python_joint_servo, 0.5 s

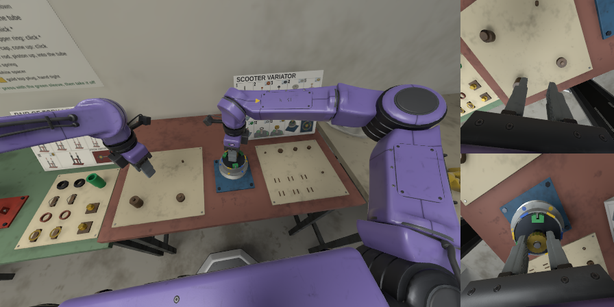R joints 113 30 70 103 79 94 -32, 471 -75 141, 0 0 -100, 95 -33 0, 33. L joints 150 45 35 121 -34 -82 -146, 425 216 176, 0 0 -100, -62 -78 0, 34. Torso joints 703. Base. Head -9 53. Camera 124 -10 605, 60 -9 -79, -15 -99 0
right.servo_j([1.967, 0.532, 1.230, 1.794, 1.385, 1.646, -0.561])
right.gripper.move(0.033)
left.servo_j([2.625, 0.793, 0.610, 2.104, -0.596, -1.431, -2.546])
left.gripper.move(0.034)
torso.move(0.703)
base.move(0.000, 0.000, 0.000)
head.move(-0.150, 0.919)

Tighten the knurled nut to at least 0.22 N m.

right.servo_j([1.908, 0.543, 1.296, 1.787, 1.317, 1.709, 0.571])
right.gripper.move(0.000)
